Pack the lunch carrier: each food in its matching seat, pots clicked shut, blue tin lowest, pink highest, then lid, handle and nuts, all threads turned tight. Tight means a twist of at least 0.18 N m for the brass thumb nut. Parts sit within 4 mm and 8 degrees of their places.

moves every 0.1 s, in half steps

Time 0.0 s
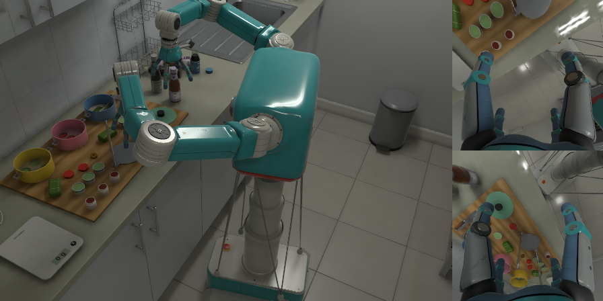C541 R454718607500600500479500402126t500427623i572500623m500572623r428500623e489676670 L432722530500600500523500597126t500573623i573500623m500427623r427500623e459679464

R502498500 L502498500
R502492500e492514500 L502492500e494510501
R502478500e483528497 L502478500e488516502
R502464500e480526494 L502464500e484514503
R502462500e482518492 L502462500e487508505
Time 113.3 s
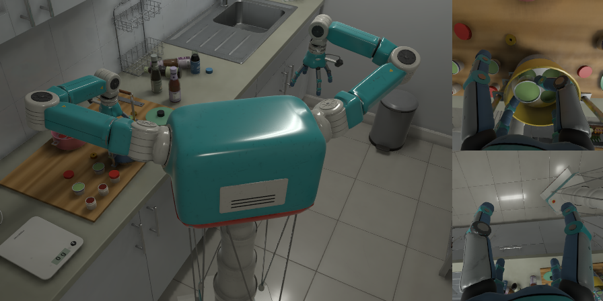C541 R582716599500600500402500478126t500427623i572500623m500572623r428500623e643676563 L401757573495600498465500594036t500524623i576500622m500474623r425500622e372689510

L500532500
L500524498t500495498m500508497
L500512498t500498499m500503499
L502504498t500501500m500499500
Lt500502500m500498500
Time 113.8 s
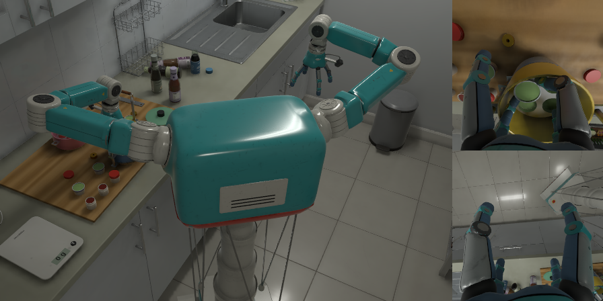C541 R582716599500600500402500478126t500427623i572500623m500572623r428500623e643676563 L401763573494600498466500594038t500525623i576500622m500473623r425500622e372692511

Lt500503500m500497500
hold
Lt500502500i501500499r499500499
Lt500502500m500498500
L500496498t500502500m500497500
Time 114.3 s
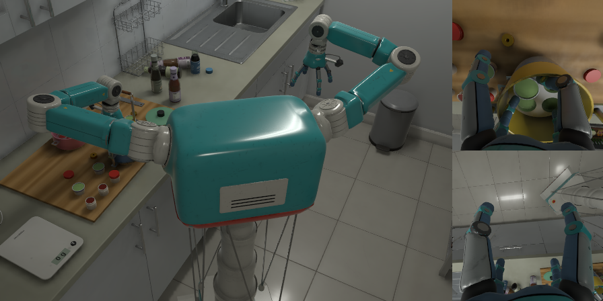C541 R582716599500600500402500478126t500427623i572500623m500572623r428500623e643676563 L401763573494600498466500594042t500527623i577500621m500471623r424500621e372692511

L500480498t500502500i501500500r499500500
L502460498
L509440492502502498500i504500498m500499500r496500499
L518426486502506498500t500504500i510500494m500497500r489500494
L533414473504514499500t500504500i511500493r486500492
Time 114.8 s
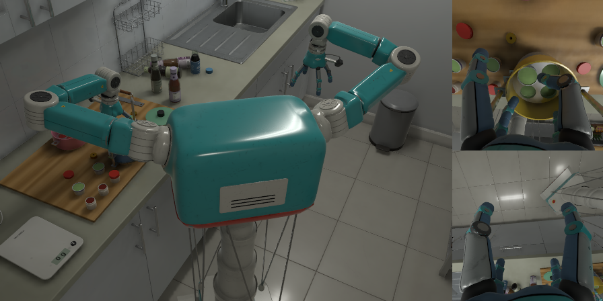C541 R582716599500600500402500478126t500427623i572500623m500572623r428500623e643676563 L403752572495600499467499595048t500530623i581500619m500469623r419500619e372687508

L547410460504518499500i511500493r487500491
L537416453504520499500i510500493r491500493
L513428454504520497500i507500494r494500495
L476440456504520497500
L447454460505520497500i503500497
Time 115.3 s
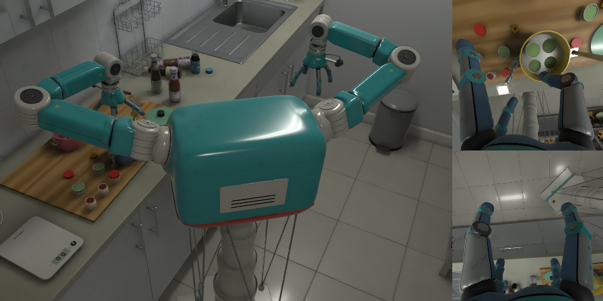C541 R582716599500600500402500478126t500427623i572500623m500572623r428500623e643676563 L407732561496600504485495599053t500533623i593500611m500466623r405500609e372678496

L433480463505518497500i502500498
L432506467504516497500i502500498
L445542471502516498500
L456574477504514497500i502500498
L471596480504510499500i502500498
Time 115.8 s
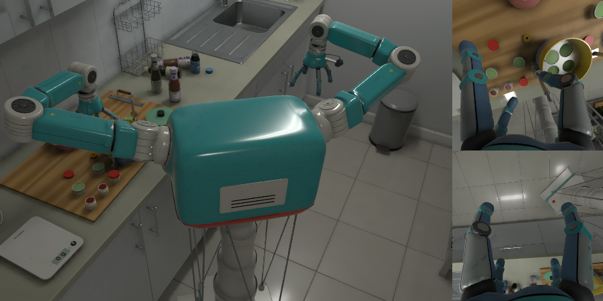C541 R582716599500600500402500478126t500427623i572500623m500572623r428500623e643676563 L392738553501600508500492600053t500533623i592500613m500466623r404500609e373674479

L482608481504508499500i502500498
L490610484504508499500
L493602487502506500500
L496580491502504500500i504500497
L499554494
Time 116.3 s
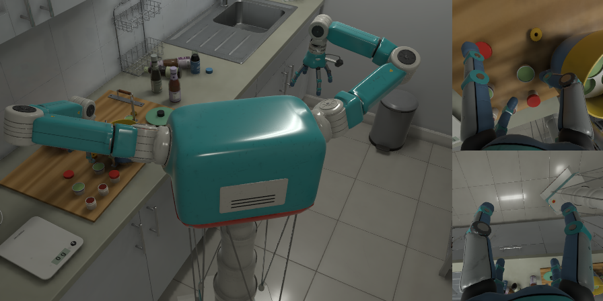C541 R582716599500600500402500478126t500427623i572500623m500572623r428500623e643676563 L389764549502599510506490599053t500533623i590500614m500466623r404500609e371680481

L499526496
L500508498i503500497
L500498500500500500500i503500497
Li503500497
hold
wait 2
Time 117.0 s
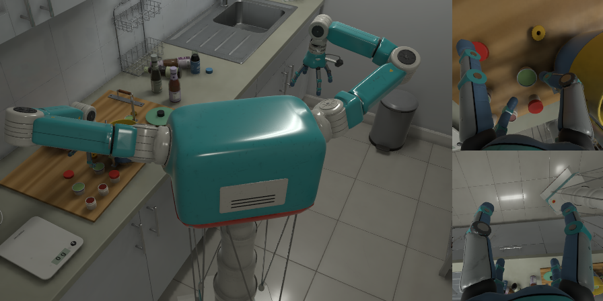C541 R582716599500600500402500478126t500427623i572500623m500572623r428500623e643676563 L389769549502599511506489599053t500533623i593500611m500466623r404500609e371682481

L500512500
L500528502e497508517
L500538502e496514521
L500538502
L502534498
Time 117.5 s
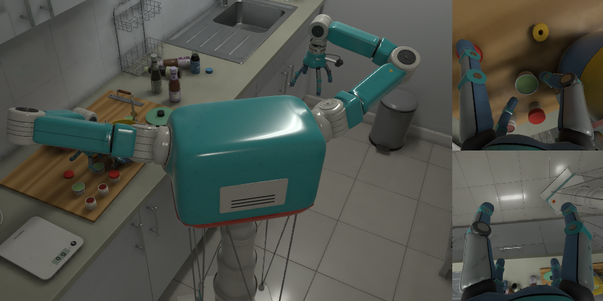C541 R582716599500600500402500478126t500427623i572500623m500572623r428500623e643676563 L389777550502599511506489599053t500533623i593500611m500466623r404500609e370685485

L502524498t500496500i503500497m500503500
L502512498t500495500m500504500
L500504500t500495500
Lt500495500m500504500
Lt500495500m500504500
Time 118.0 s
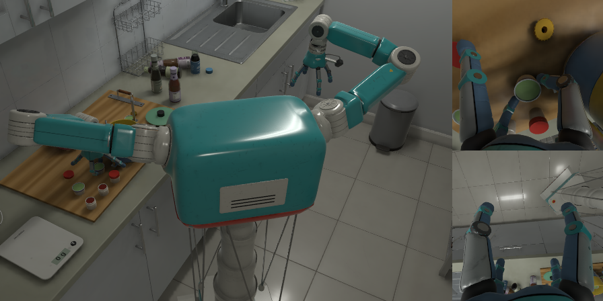C541 R582716599500600500402500478126t500427623i572500623m500572623r428500623e643676563 L389780550502599511506489599044t500528623i593500611m500470623r404500609e369687487

Lt500495500m500504500
Lt500495500m500504500
Lt500498499i503500497m500503499
L500498498t500495497i501500499m500509497r503500503
Lt500494497i498500502m500511496r505500504
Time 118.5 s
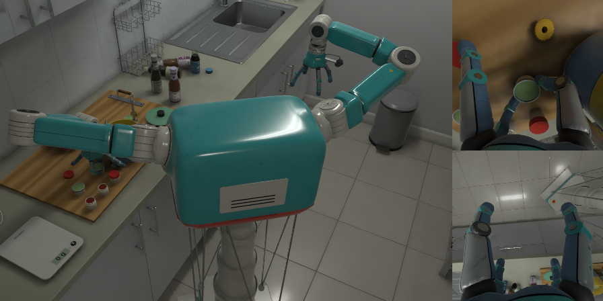C541 R582716599500600500402500478126t500427623i572500623m500572623r428500623e643676563 L389780550502599511506489599038t500524623i592500612m500472623r404500609e369687487

Lt500493498i496500503r505500504
L500494498i495500504r505500504
L500480500r505500504
L502460500500500498500i496500503r505500504
L502428500r506500504
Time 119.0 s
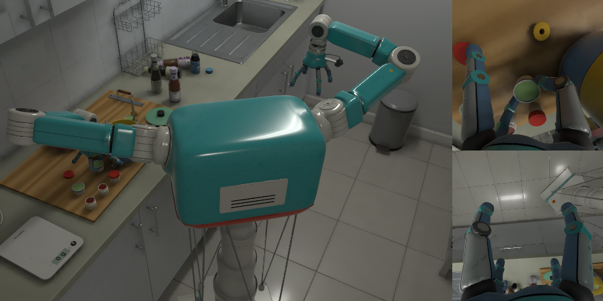C541 R582716599500600500402500478126t500427623i572500623m500572623r428500623e643676563 L389775550503599510506490599037t500524623i586500617m500473623r413500616e370685485

L500400502500498500500
L501380506
L502374508498498500500r504500502
L501376514498496500500
L503382524498492500500m500510497r504500502
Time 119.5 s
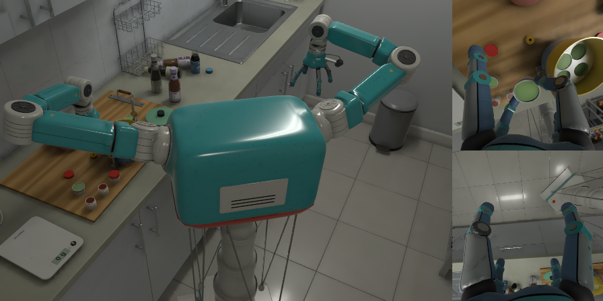C541 R582716599500600500402500478126t500427623i572500623m500572623r428500623e643676563 L389743552502599510503490599037t500524623i585500618m500473623r419500619e373675478

L504410538498488500500r504500502
L507442554496484501500
L514472577494478501500t500493497r503500502
L525492591495474503500e496524609
L547506576493476504500
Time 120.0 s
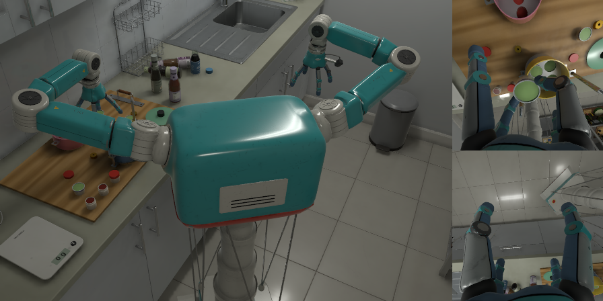C541 R582716599500600500402500478126t500427623i572500623m500572623r428500623e643676563 L393733571499600505485495599037t500524623i585500618m500473623r423500622e371679495

L568512553493478504500r500500499
L589534532492478502500
L595552525494478501500
L577564515496482501500t500494498r501500501
L551566508498488500500
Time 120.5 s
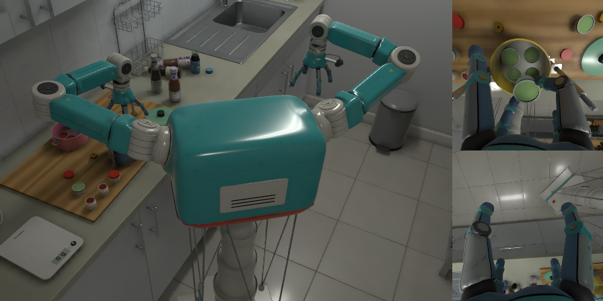C541 R582716599500600500402500478126t500427623i572500623m500572623r428500623e643676563 L414746578497600499467500594037t500524623i585500618m500473623r423500621e375686517

L525558501500494500500
L508546498
L500524498
L500506498r499500499
hold
hold
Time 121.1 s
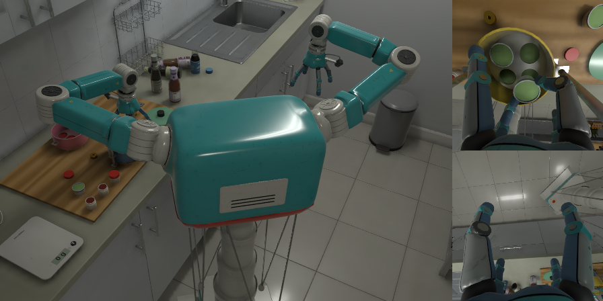C541 R582716599500600500402500478126t500427623i572500623m500572623r428500623e643676563 L416754578497600499466500594037t500524623i585500618m500473623r424500622e376691520

Lr501500500
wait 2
L500506502500498500500
L503516505500496500500
L503526504
L500530500
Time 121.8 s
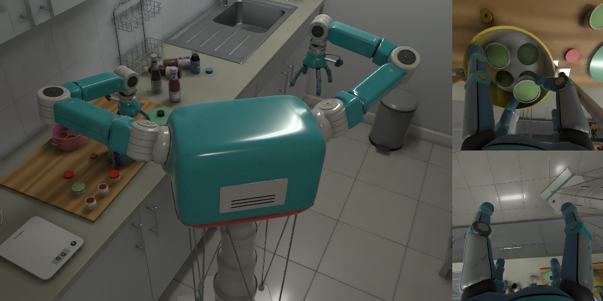C541 R582716599500600500402500478126t500427623i572500623m500572623r428500623e643676563 L417758579497600499464500593037t500524623i585500618m500473623r425500622e376693521

L500524498
L500518498t500495498m500508498
L502510498t500498499m500503499
Lt500501500m500499500
Lt500502500m500498500
